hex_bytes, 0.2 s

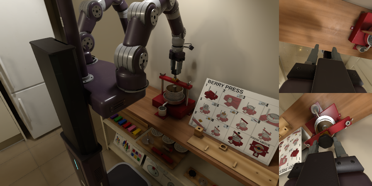R 207 453 985, 0 100 1, -41 -1 91, 52. L -65 505 1144, 1 100 1, 74 0 -67, 45. Base. Camera 1539, -2 53 85, 100 4 0

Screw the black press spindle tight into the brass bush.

80080081B8007F3D67760800800800800800800857800800800
